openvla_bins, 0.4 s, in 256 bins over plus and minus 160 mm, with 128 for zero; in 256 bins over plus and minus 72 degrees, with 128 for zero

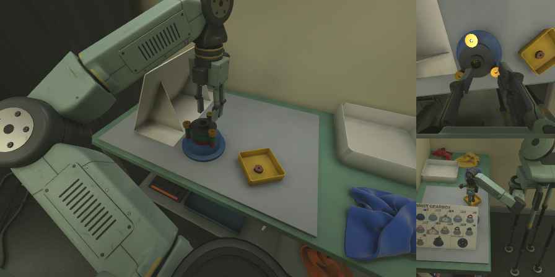R 2 -84 480, 0 70 71, 83 40 -39, 46. Base. Head 18 45. Camera 459, 0 -71 -71

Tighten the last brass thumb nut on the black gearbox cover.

123 162 79 128 128 128 128 128 128 128 128 128
